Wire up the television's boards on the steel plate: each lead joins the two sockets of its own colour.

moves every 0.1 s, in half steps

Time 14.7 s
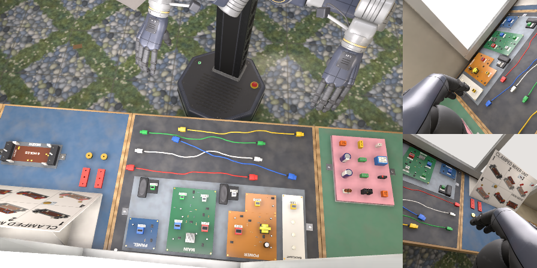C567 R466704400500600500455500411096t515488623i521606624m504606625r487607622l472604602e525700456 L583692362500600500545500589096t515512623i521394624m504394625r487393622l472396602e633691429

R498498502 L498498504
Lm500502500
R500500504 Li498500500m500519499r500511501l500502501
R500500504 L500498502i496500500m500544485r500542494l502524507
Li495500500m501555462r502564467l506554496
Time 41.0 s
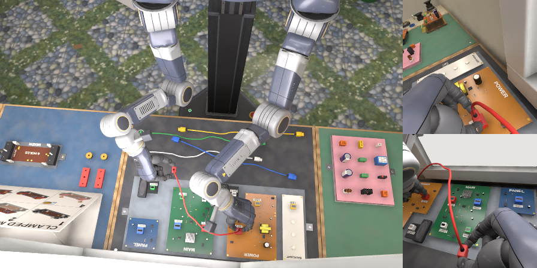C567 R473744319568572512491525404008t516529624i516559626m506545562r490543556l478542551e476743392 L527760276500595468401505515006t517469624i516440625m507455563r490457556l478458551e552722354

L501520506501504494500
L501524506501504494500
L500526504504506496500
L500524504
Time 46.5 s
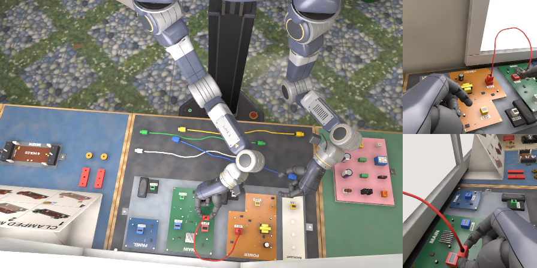C567 R500756286490574433401500514008t515529624i516558626m506545562r490543556l478542551e501733386 L560745307434574507510500600027t515482624i515425626m506456574r490459565l478461560e583746395

R497502490
R496504480498498502500
R493504475
R493504475498496500500
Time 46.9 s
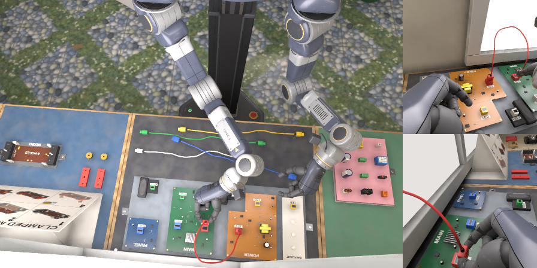C567 R499757282490573433401499513008t515529624i516558626m506545562r490543556l478542551e501731383 L560745307434574507510500600027t515482624i515425626m506456574r490459565l478461560e583746395

R497502486
R498500498500500500500
hold
Rt502516496
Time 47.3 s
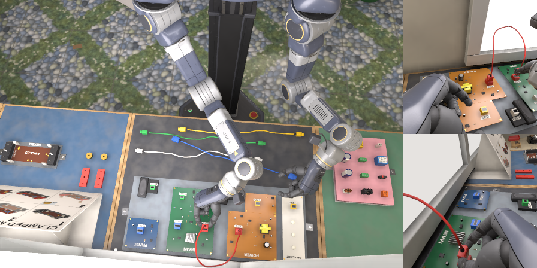C567 R499758280491573433401499512008t515529624i516558626m506545562r490543556l478542551e501731382 L560744307434574507510500600027t515482624i515425626m506456574r490459565l478461560e583746395

hold
R498502498
R496506496498502500500
R496508498
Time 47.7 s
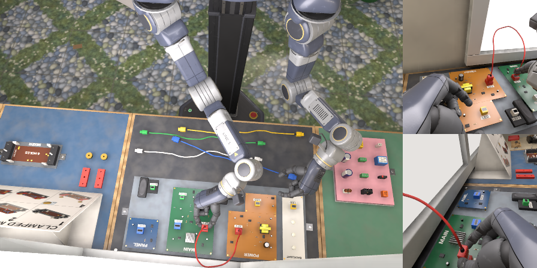C567 R499759279490573432401499513008t515529625i516558626m506545562r490543556l478542551e501730382 L560745307434574507510500600027t515482624i515425626m506456574r490459565l478461560e583746395

R498508500500502500500
R500508502504502500500
R500508502510500499500
R498506500522500498500
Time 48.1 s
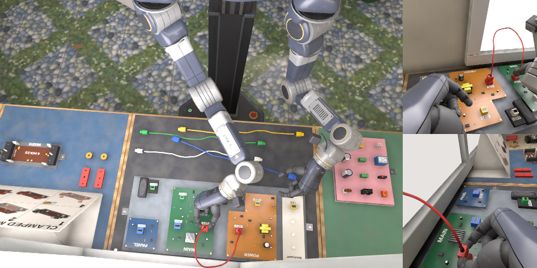C567 R499760279490575435401498514008t515529625i516558625m506545562r490543556l478542551e501729380 L560744307434574507510500600027t515482624i515425626m506456574r490459565l478461560e583746395

R496502498532500495500
R496502496538500494500
R498504496540500494500
R496506496538502494500
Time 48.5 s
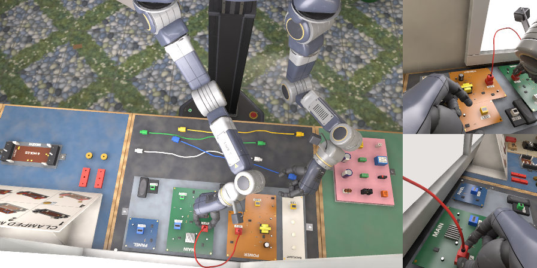C567 R499760278492589456401498514008t516529625i516558625m506545562r490543556l478542551e504720371 L560745307434574507510500600027t515482624i515425626m506456574r490459565l478461560e583746395

R496508498534502497500
R498508502520500498500
hold
hold
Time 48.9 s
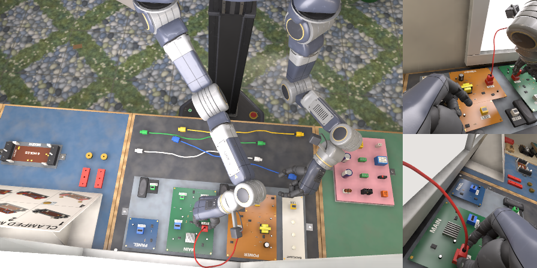C567 R499760278494595469401498514008t516529625i516558625m506545562r490543556l478542551e504713365 L560745307434574507510500600027t515482624i515425626m506456574r490459565l478461560e583746395

R497510506504492502500t501520494i504480492m500500501
R497510506504486504500t502530489i506471486r500500501
R499512506502488504500t502532487i506469484
R499516506500494504500i504469483
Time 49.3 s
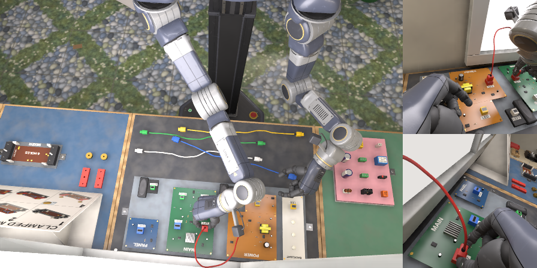C567 R499761278494595469400496507007t517529625i517557625m506545563r490543556l478542551e504716367 L560745307434574507510500600027t515482624i515425626m506456574r490459565l478461560e583746395

R499520506502496504500t502532487r500500499
R499524506503494506500t501532487
R499526506
R499524506502496504500
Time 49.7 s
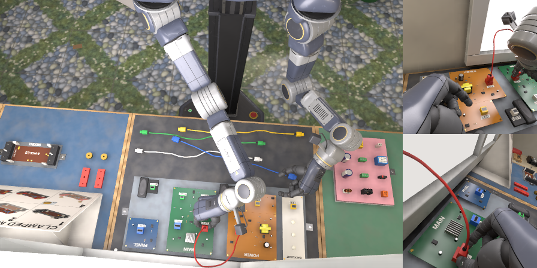C567 R499762278492595469400493504007t517530624i516558625m506545563r490543556l478542551e504717368 L560744307434574507510500600027t515482624i515425626m506456574r490459565l478461560e583746395

hold
R499522506504500500500
R496512504504504496500
R494504505505508491500
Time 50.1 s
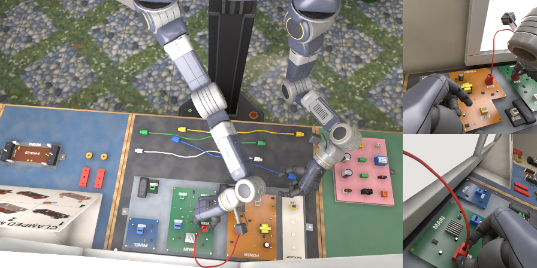C567 R499762278492595468400493504007t518530624i516558625m506545563r490543556l478542551e504717368 L560744307434574507510500600027t516482624i515425626m506456574r490459565l478461560e583746395

R496502504503506494500t501532487i506469484
hold
hold
hold
